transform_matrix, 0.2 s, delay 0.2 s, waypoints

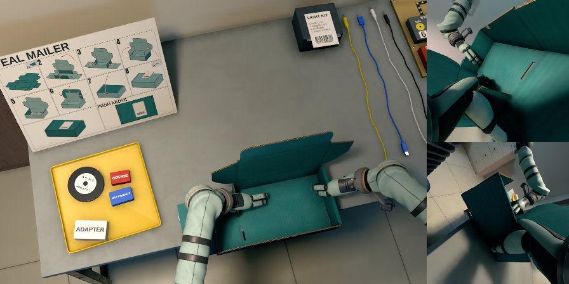R 509 -163 821, 37 9 -93, -1 100 9, 11, tips 11 40 104, 18 63 105, 4 64 104. L 520 76 797, 19 -2 -98, 3 100 -1, 81, tips 12 31 89, 18 -110 89, 3 -111 91. Base. Camera 219 215 2143, 34 -8 -94, -23 -97 0
right matrix: -0.931 -0.015 0.365 0.509 0.019 0.996 0.088 -0.163 -0.365 0.089 -0.927 0.821; gripper: 0.011; thumb: 0.011 0.040 0.104; index: 0.018 0.063 0.105; middle: 0.004 0.064 0.104
left matrix: -0.981 0.033 0.189 0.520 0.030 0.999 -0.020 0.076 -0.189 -0.014 -0.982 0.797; gripper: 0.081; thumb: 0.012 0.031 0.089; index: 0.018 -0.110 0.089; middle: 0.003 -0.111 0.091
base: 0.000 0.000 0.000

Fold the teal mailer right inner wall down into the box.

right matrix: -0.931 -0.021 0.363 0.511 0.010 0.997 0.082 -0.163 -0.364 0.081 -0.928 0.810; gripper: 0.010; thumb: 0.014 0.043 0.101; index: 0.019 0.066 0.105; middle: 0.004 0.063 0.104
left matrix: -0.984 0.039 0.176 0.519 0.036 0.999 -0.020 0.077 -0.177 -0.013 -0.984 0.787; thumb: 0.020 0.024 0.094; index: 0.019 -0.109 0.090; middle: 0.007 -0.106 0.094
base: 0.001 0.000 0.000
